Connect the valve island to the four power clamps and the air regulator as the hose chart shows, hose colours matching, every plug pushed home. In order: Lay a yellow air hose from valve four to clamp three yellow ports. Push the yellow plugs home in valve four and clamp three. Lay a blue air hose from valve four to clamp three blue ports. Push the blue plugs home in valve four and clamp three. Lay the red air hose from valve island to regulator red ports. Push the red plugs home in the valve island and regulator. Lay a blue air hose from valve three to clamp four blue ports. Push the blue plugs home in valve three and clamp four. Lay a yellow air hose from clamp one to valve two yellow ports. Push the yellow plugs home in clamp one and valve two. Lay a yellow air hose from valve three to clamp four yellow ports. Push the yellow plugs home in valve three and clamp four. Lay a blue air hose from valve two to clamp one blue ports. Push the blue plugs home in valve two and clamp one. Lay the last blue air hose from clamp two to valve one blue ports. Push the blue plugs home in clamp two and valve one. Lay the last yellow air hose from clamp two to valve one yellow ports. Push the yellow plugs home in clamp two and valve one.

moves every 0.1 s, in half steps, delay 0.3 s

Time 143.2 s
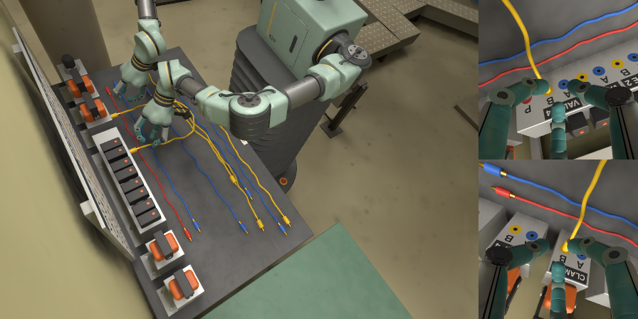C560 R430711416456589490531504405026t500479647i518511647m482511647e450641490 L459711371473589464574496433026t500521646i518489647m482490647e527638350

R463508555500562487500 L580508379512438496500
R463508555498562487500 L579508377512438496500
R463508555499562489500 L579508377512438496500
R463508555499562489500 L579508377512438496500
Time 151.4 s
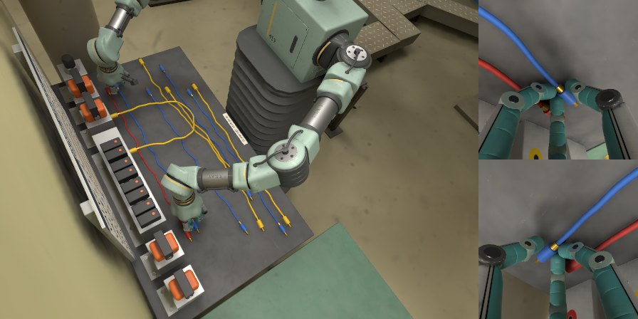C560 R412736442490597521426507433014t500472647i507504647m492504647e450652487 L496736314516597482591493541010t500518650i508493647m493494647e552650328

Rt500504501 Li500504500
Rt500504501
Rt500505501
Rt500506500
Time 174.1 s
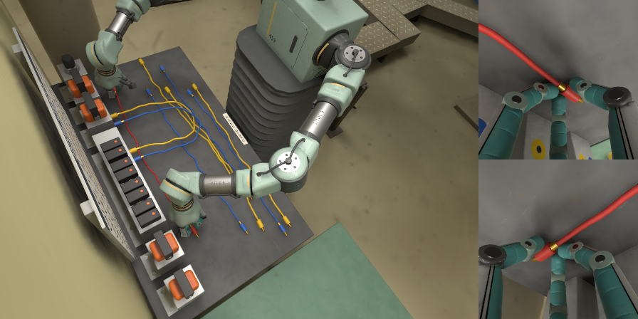C560 R410736438487597519426503433014t500472647i507504646m493504647e451656485 L493736309512597481591496540011t500524649i507496647m492496647e554657327

Lt500493499
R503498501 Lt500490497i498502498m501500499
Lt500488495i498503498m502501499
Lt500487495i498505498
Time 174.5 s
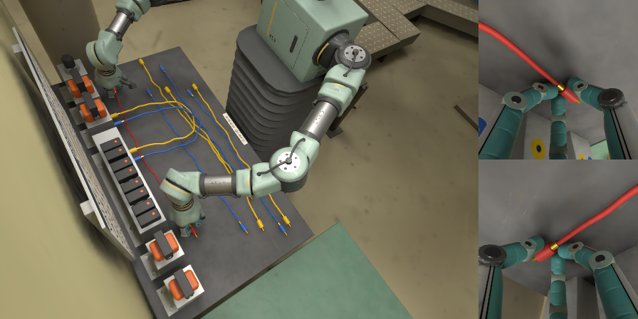C560 R410736438487597519426503433014t500472647i507504646m493504647e451656485 L493735309512597481591496540010t500521651i507495647m492496647e554657327

Lt500487494i497507498m503504498
Rt500503501 Li498507499m503507498
Li499507499m502508498
Rt500503501
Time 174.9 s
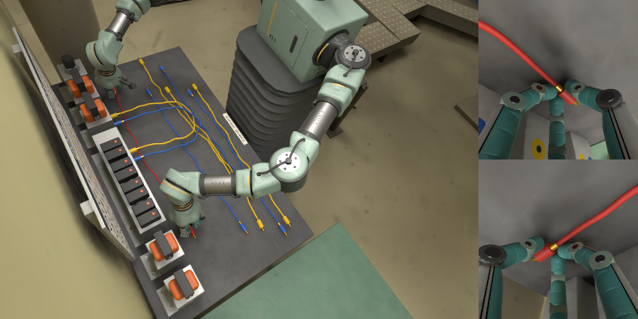C560 R410736438487597519426503433013t500472647i507504646m493504647e451656485 L493735309512597481591496540009t500518650i507494647m493493647e554657327

Rt500504501
hold
Rt500504501
Rt500504501
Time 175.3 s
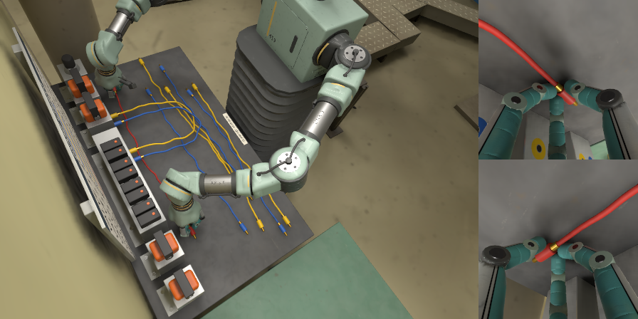C560 R410736438487597519426503433012t500475648i507504646m493504647e451656485 L493735309512597481591496540008t500517649i508494648m493493647e554657327

Rt500505500
Rt500505500i499499500
Rt500506500
Rt500507499i498498499
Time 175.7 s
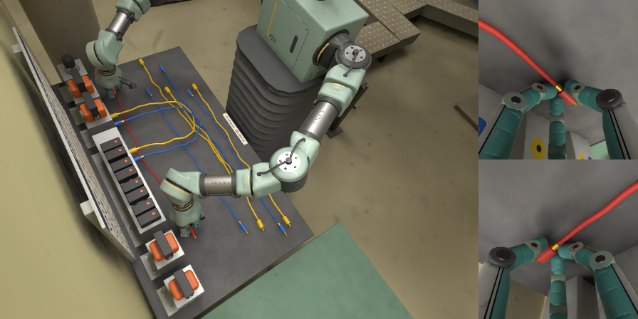C560 R410735438488597519426504433011t500477650i507505647m493505647e451656485 L493735309512597481591497540008t500517649i508494648m493493647e554657327

Rt500510498i498497499m501498499
Rt500513495i497496498m501497498
Rt500513495i497495498m501496498
Ri497494497m501495498
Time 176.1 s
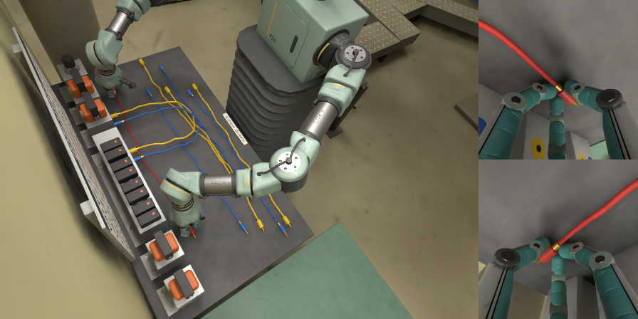C560 R410735438488597519426504433010t500479651i507505647m493505647e451656485 L493735309512597481591497540008t500517649i508494648m493493647e554657327

R501500502i498493497m501493498 L503498501
R503496501501500502500 L504494503
R504490503502500504500 L504488503497500499500
R506482504505500506500 L507480505494500496500
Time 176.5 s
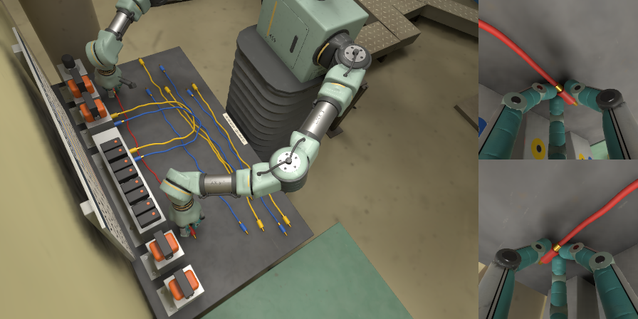C560 R410735438488597519426504433008t500482650i507506647m492506647e451656485 L493735309512597481591496540008t500517649i508494648m493493647e554657327

R517466512513500512500 L514466515486502494500
R532454519517498516500 L527454527478502491500
R555448537521496519500 L547446548474504489500
R573446555521492519500 L565446566474506489500
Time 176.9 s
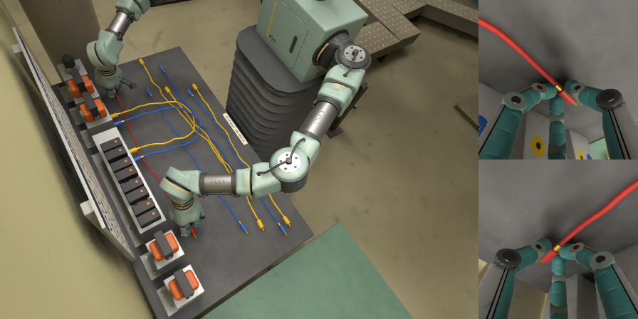C560 R411733438485596522426504433008t500482650i507506647m492505647e451654486 L494733310514596478591496540008t500517649i508494648m493494647e554656327

R588450572519490515500 L581450584478510489500
R596454583515490512500 L592454592484512490500
R603458591511490508500 L597458599489512492500
R605460592508488503500 L600460599493512495500
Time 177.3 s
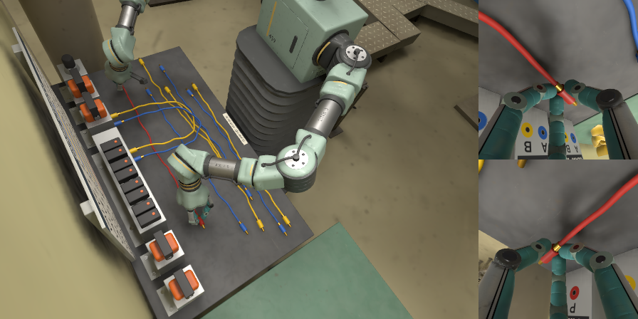C560 R419726444475592531428503431008t500482650i507505647m492505647e450648489 L501726317518592465592497538008t500517649i508494648m493494647e556650325

R606462594504488500500 L601462601497510495500
R606462594504488500500 L602462599498510496500
R606462594504488498500 L602462599500512496500
R599464589504488498500 L595464595500514496500
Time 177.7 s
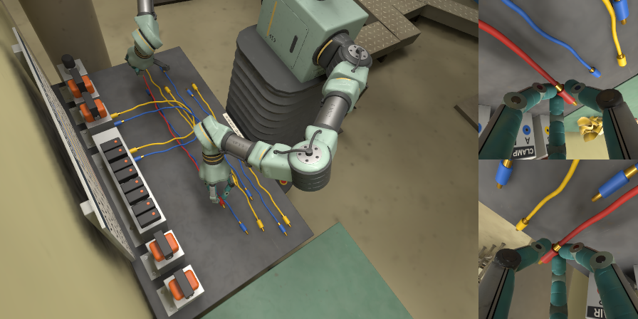C560 R437719460468589533433504426008t500482650i507506647m492505647e450637505 L519719334518589457595496531008t500517649i508494648m493494647e561639322

R574468570504482498500 L567468583500518496500
R541474544504476498500 L530474563500522496500
R491482509502468499500 L473482536501532497500
R451490478500460500500 L428490512499540498500
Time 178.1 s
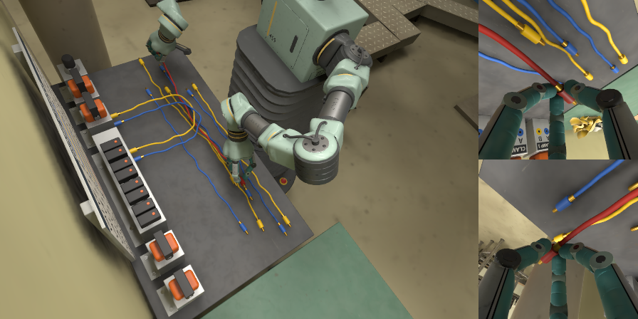C560 R451714473466588532438505422008t500482650i507506647m492505647e451633514 L532714348516588456597495525008t500517649i508494648m493494647e561632323

R425496458498454501500 L395496502499546498500e465528515
R415498451498452501500 L382500502502548499500e467540515
R416500455497452499500 L378502515502546499500e460546518
R419502460496452497500 L375502528503546501500
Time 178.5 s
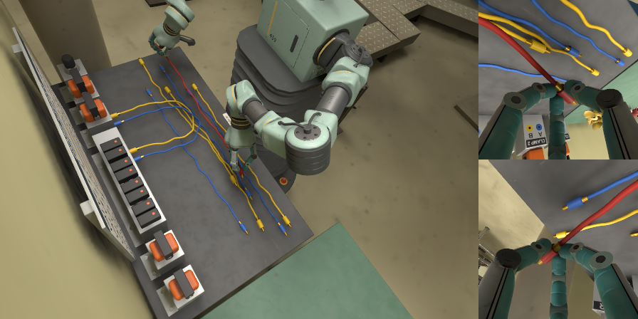C560 R449711474461588526454505411008t500482650i507505647m492505647e453632521 L528711354509588453600494506008t500517649i508494648m493494647e556629326

R424502465496452497500 L373504542504546500500
R427504467495452496500 L373506551504546500500
R430506468497454495500 L374508557505546497500
R433508469497454495500 L375510559505546497500
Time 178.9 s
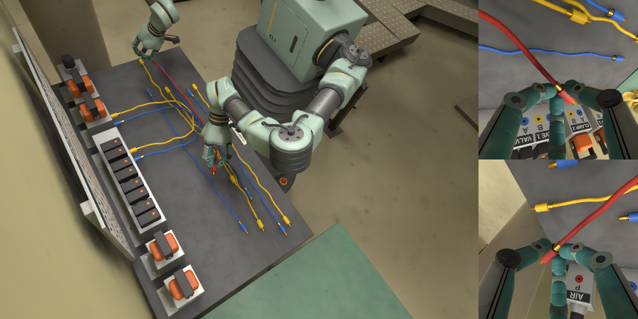C560 R435712466457589513479505402008t500482650i507505647m492505647e454637525 L507712356497588453598493480008t500517649i508494648m493494647e549635330

R439512473498454492500 L378512564507544496500e440558558
R445514476500454491500 L383516571511544495500e441566564
R450518481501456488500 L389520577512544492500
R452518482501456488500 L391522580512544492500
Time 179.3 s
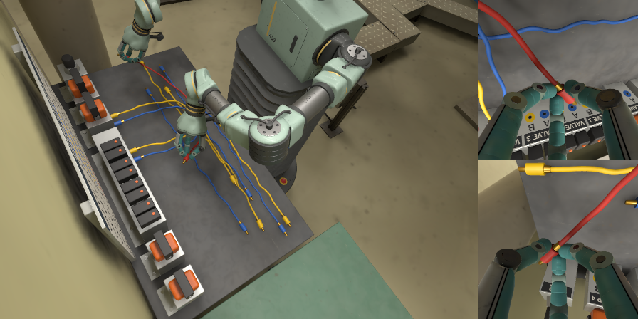C560 R423714461458591501505504400008t500482650i507505647m492505647e455641528 L485713365488590458589491456008t500517649i508494648m493494647e538642337

R455520482500456487500 L391524582512542492500
R455522482500456487500 L394524579512542492500
R457524482503458487500 L407524563512540492500
R459524481503462487500 L419526544509538491500
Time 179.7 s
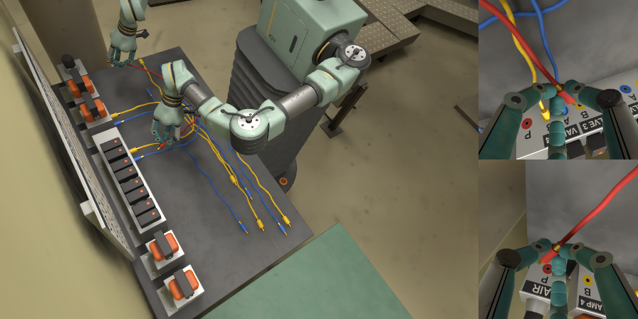C560 R414718457467594491533502406008t500482650i507505647m492505647e455645527 L463718380483593469573490433008t500517649i508494648m493494647e526654352

R461524477504466489500 L438526516509536491500
R467522479504470491500 L455524496507530492500
R478514484 L476518488504520495500
R491506491
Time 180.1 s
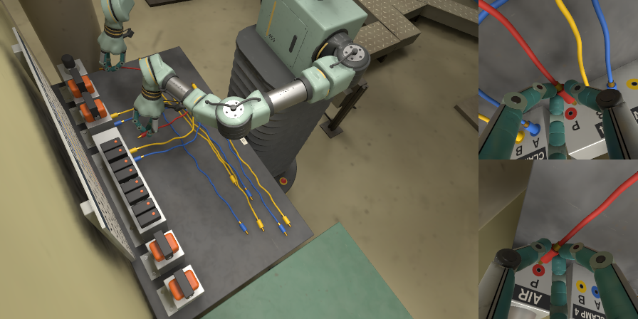C560 R407722454476596486551500414008t500482650i507505647m492505647e454647524 L450722388483596477558491419008t500517649i508494648m493494647e520659363

R499500498500496500500
L503496501
hold
hold
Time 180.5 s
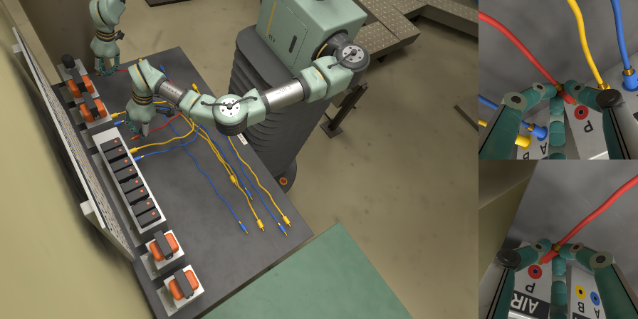C560 R403725452481597485560500420008t500482650i507505647m492505647e452650518 L445725387484597481549491413008t500517649i508494648m493494647e518662368

R496496493501496502500 L495496494499502503500
R490496489499494503500 L488498490497504504500
R486496485499492503500 L482498487498504505500
R483496484499490503500 L480498488498504505500
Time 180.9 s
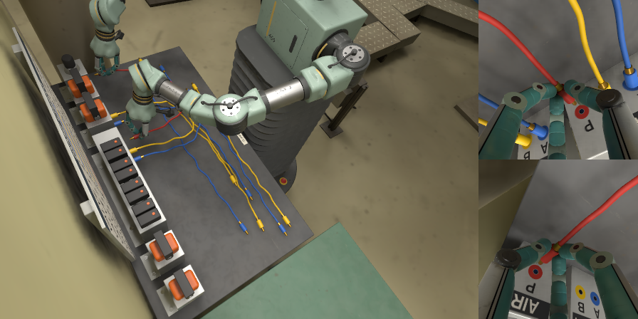C560 R403725452481597485560500420008t500482650i507505647m492505647e452650518 L445725388484597481549491413008t500517649i508494648m493494647e518662368

R486496487 L483496488
R490496489499496503500 L489496492
R494496492 L494496492
R495496494 L495496494
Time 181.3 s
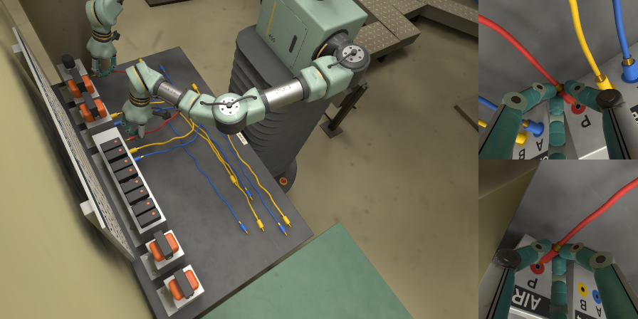C560 R400725450480597484564500423008t500482650i507505647m492505647e452651516 L441725386481596480547491412008t500517649i508494648m493494647e518662369

R495496494 L495496494499500503500
R494496492 L495496494497500504500
R492496493 L495496494
R493496495 L495496494497500504500
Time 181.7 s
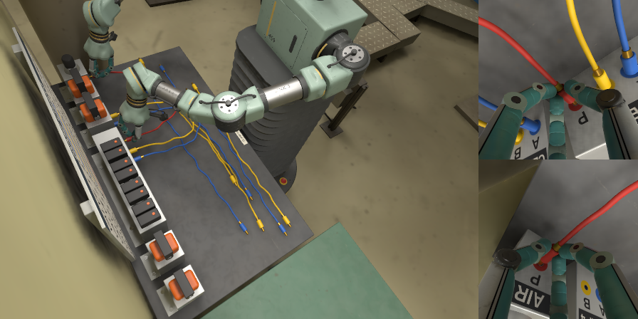C560 R398725448480596483565501424008t500482650i507505647m492505647e451651514 L439725384480596480547491412008t500517649i508494648m493494647e517662371

L495496494
R495496496
hold
hold
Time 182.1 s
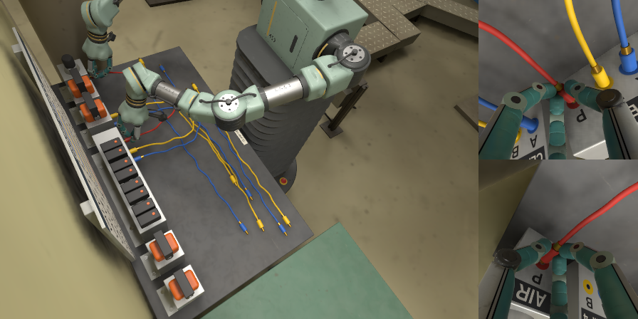C560 R397725448480597483565500424008t500482650i508505647m493506647e451652512 L438725384479595479547491412008t500517649i509494648m493494647e517662371

hold
R501496497
R501496497500500504500t500502496i508504500m491503500 L501498497497500504500t500500497i507497498m490497499
R502498499496500511500t500499495i512506499m486505500 L501498497493502508500t500503497i511496498m486495499
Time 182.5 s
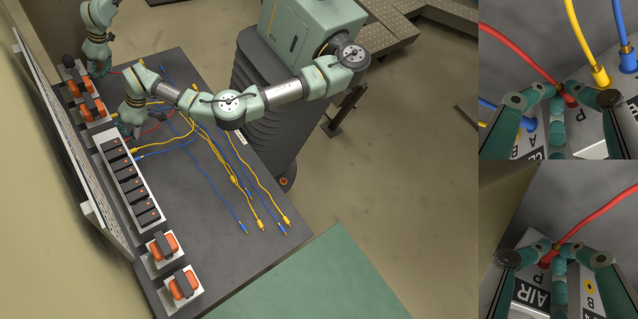C560 R397725448480597483565500424008t500482650i508505647m493506647e451652512 L438725384479595479547491412008t500517649i509494648m494494647e517662371

R504498500494500519500t500499494i513506499m485506500 L504500498485502514500t500503496i512495497m484494499
R507500501488500529500t500498496i511504499m486505500 L508502503480502522500i509496498m490496500
R506500499487500536500t500499500i503501500m488504500 L509502500473502527500i502499500m492498501
R508502498485500541500t500499502i498499501 L512504501472504530500t500500501i498501501
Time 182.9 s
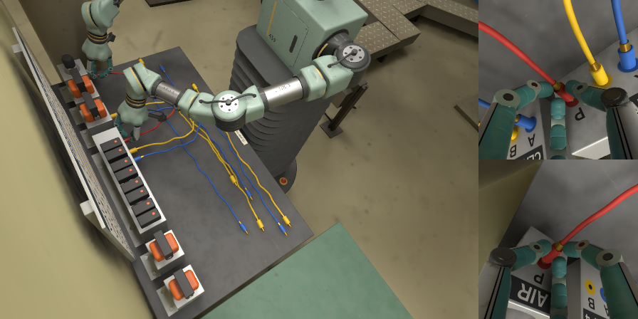C560 R397725448475595482565502424020t500482645i517510646m487509646e452652514 L438725384475594476547490412021t500520646i517491646m486491645e517663370

R508502498484500544500m493501501 L510504502472504532500i497501502m498500501
R506502499484500544500m495500502 L510506502472504532500m501501501
R507504501483500542500i498499500m497500502 L508506503472502532500m504501501
R505504502483500542500m500499502 L507504501471502531500
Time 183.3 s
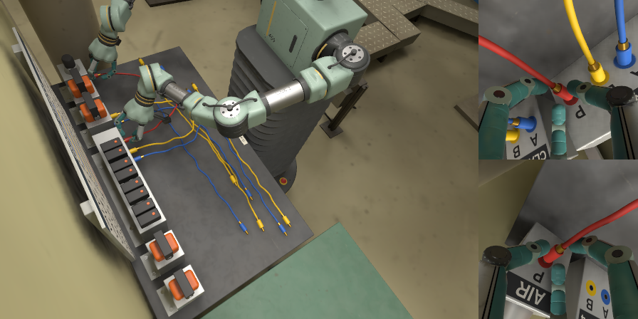C560 R396726448456586475563511423028t500480646i519511647m479512645e454655523 L438726383461584463547484413028t500520646i519490646m479489646e520665366

R505504502483500542500m505498501e519546524 L506504499471502531500m503501500
R504504500484500544500m507498500 L506504499471504531500
R503504501484500544500 L504504500471504531500
R502502499484500544500 L504504500472504532500
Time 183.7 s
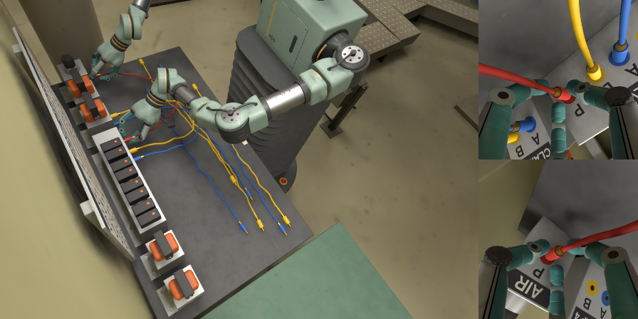C560 R396727448439573469560518422028t500480646i517510647m476512647e456660527 L438727383448571452549479416025t500520646i518490647m482489647e521668366

R500502500482500545500 L504504498470504533500
R500500500482500545500 L504504498470504533500e503534523
R502500499486498539500 L504502498475502526500
L504500498
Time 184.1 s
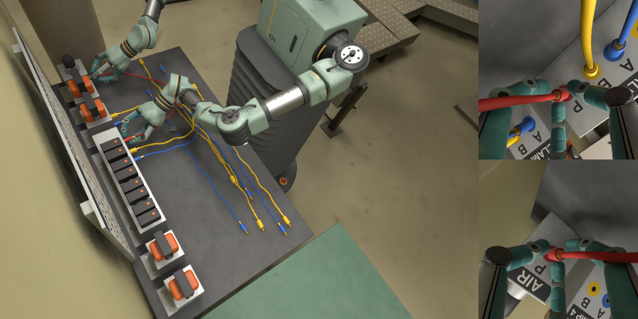C560 R395727448422550463554525420024t500480646i517510647m482510647e461670532 L438727382435549442552474419024t500520646i518490647m482490647e523675368

L504498498493500508500
hold
hold
hold
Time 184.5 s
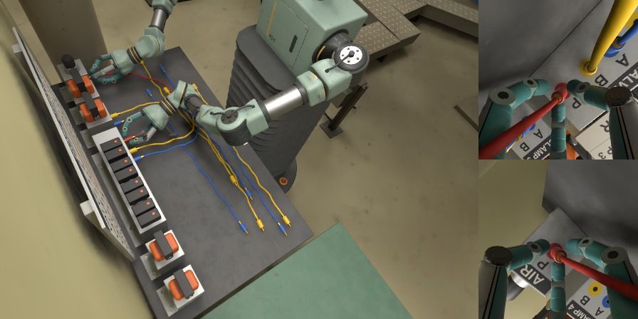C560 R395727448415535460550529419024t500480646i517510647m482510647e464676532 L438728382429535438554471421024t500520646i518490647m482490647e523679370

hold
hold
L504496498
L505496497
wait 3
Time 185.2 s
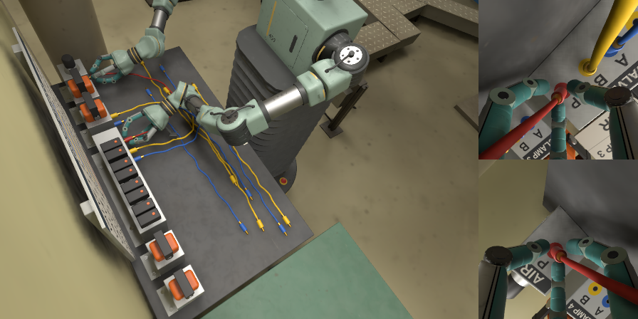C560 R395727448415534460550529419024t500480646i517510647m482510647e464677532 L438728382429534438555471421024t500520646i518490647m482490647e523679370

hold
Rt500504501i496498500m505497500 Lt500496501i495503500m505503500
hold
Rt500505500i496498500m505497500 Lt500496501i495503500m505503500
Rt500506500i495498500m505497500 Lt500494500i495503500m501500500
Rt500506500i495497500m501499500 Lt500494499i495503499m500500499
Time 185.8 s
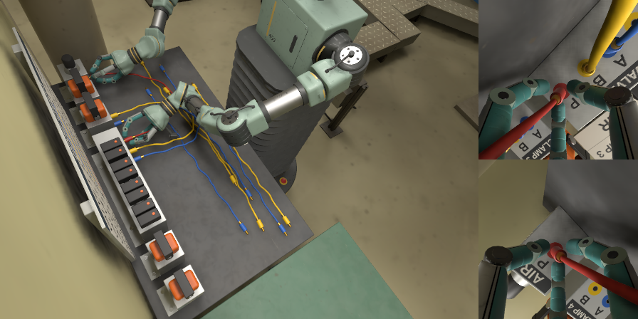C560 R395727447415534460550529419023t500481646i517509647m483510647e464677532 L438727382429534438555471421023t500520646i517490647m483490647e523679370

Rt500503500i500500499 Lt500494499i499501499
Rt500510495i487492493m515492492 L502498499t500495497i493504496m508505496
Rt500519489i476486484m526485483 L502498499t500487493i481511488m520512489
R504496498 Lt500479487i472517479m529517480
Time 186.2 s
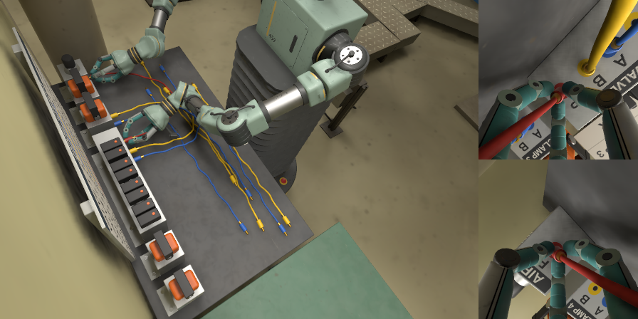C560 R395727448415534460550529419013t500487648i513508648m487508648e464677532 L438727382429534438555471421014t500513647i512493648m485491647e523679370

Lt500479487
R501496497 L501498497t500482490i477513484m524512485
R495496496 L497496495t500481488i475514481m526514482
R489496492 L491496491t500478486i472516478m529515479
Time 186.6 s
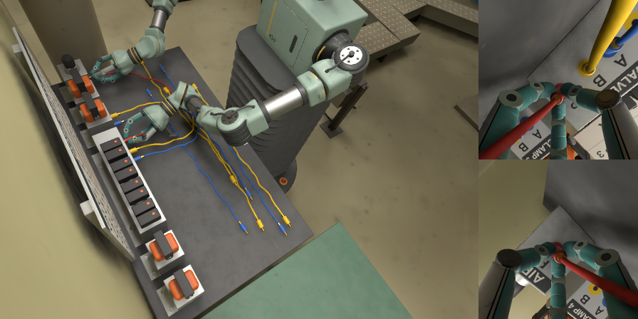C560 R395727447415534460550529419010t500488647i512507647m488507647e464677532 L438727382429534438555471421009t500512646i511494646m487493646e523679370

R482496487t500519489i476486484m525485483 L484494486t500477486i471516477m530516478
R479496486t500521488i473485481m528483480 L480496483t500478486
R478496484t500523486i471483478m530482477 L477496480
R478498484t500524484i469483476m531481475 L477498480i471517477
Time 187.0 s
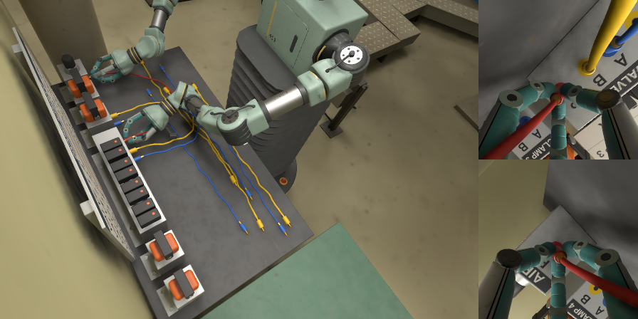C560 R395727447415534460550529419010t500488647i512507646m489507647e464677532 L438727382429534438555471421009t500511646i510494646m488493646e523679370

R479500486t500524485 L478500482
R483500488
L484500486
hold
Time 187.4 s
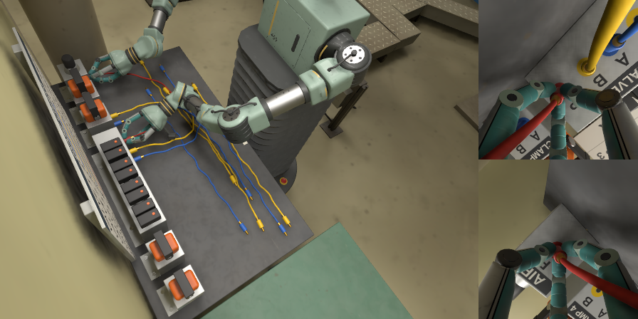C560 R393727446415534460550529419009t500489646i512506646m490507647e463677530 L436727381429534438555471421009t500511646i511495646m488493646e523678371

hold
R493500495e495496496 L494500492
R502500499e499494503 L503500496
R506500504 L506500499
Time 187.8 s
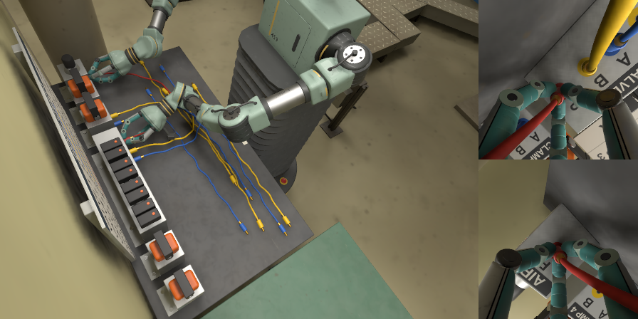C560 R393727446415534460550529419009t500489646i512506646m490507647e463677529 L436727381429534438555471421009t500512646i511495646m489494645e522678371

R509500504 L510500502
R509500504 L510500502
R508500503
hold
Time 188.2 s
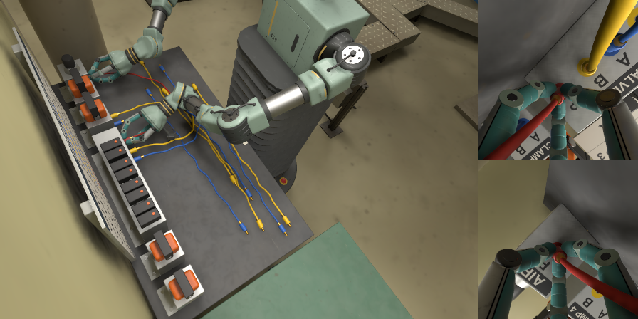C560 R393727446415534460550529419009t500488646i512506646m489507647e463676530 L436727381429534438555471421009t500512646i511495646m488493646e523679371

hold
R505500502t500521487i473485480m528483479 L506500499t500488494i484509490m516509491
R504500500t500510493i485492490m515491489 L504500500t500501500i499500500m501500500
Rt500496499i501501499m499500498 L504500498t500501500i501499500m499499500
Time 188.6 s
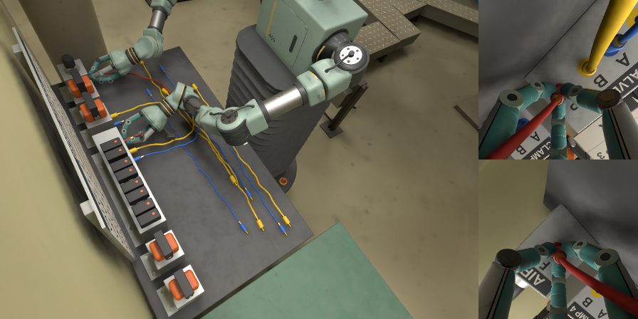C560 R394727446415534460550529419009t500488646i512506646m489507647e463676531 L437727381429533438555471421009t500512646i511495646m488493646e523679370

R502498499501502497500t500491500i507505500m493504499 L501498497503500496500t500502500i502499500m498499500
R504494500504504491500t500491501i508506501m492505500 L502494499507498492500t500503499i503499499m498498499
R505488502507504483500t500493501i507505501m493504500 L503488501513496486500t500506500i506496500m496497500
R510482502512506471500t500498500i503502500m497502500 L507484505520494478500t500506500m495496500
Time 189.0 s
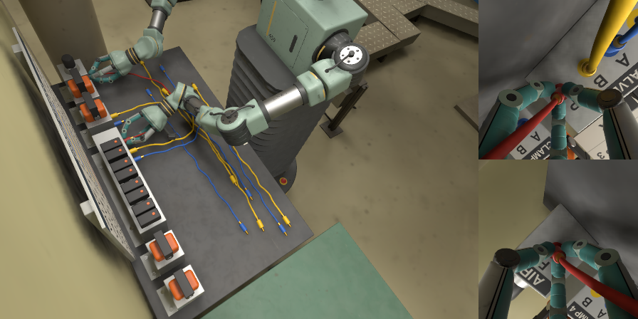C560 R394727446415534460550529419011t500486646i512506646m488507647e463677531 L437727381429534438555471421013t500514646i512494647m486492647e523679370

R513480503515508463500 L511480508528492472500m497498500e489460488
R517476503518510457500t500501500i499499500m501499500 L514476511533492468500
R519474506520510456500 L514474511534490465500
R522470507518510455500 L515472512534488465500
